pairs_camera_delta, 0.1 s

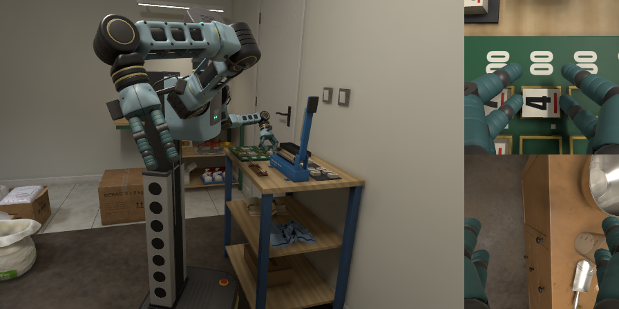R -126 8 512, 35 94 5, 23 -3 -97, 112, tips 19 -66 131, 19 66 131, -19 66 131, -19 -66 131. L 225 -25 1713, 15 93 -34, -97 6 -25, 36, tips 19 26 131, 19 -26 131, -19 -26 131, -19 26 131. Base. Camera 468, 2 -96 -27

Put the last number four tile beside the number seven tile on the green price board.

R: position x=+0 y=+0 z=+0 rotation rx=+0.0 ry=+0.0 rz=-0.1 | L: position x=+0 y=+0 z=+0 rotation rx=+0.0 ry=+0.0 rz=-0.1 grip=+9 thumb thumb_x=+0 thumb_y=+5 thumb_z=+0 index index_x=+0 index_y=-5 index_z=+0 middle middle_x=+0 middle_y=+0 middle_z=-1 ring ring_x=+0 ring_y=+1 ring_z=-1 | base forward=+0 left=+0 turn_left=+0.0
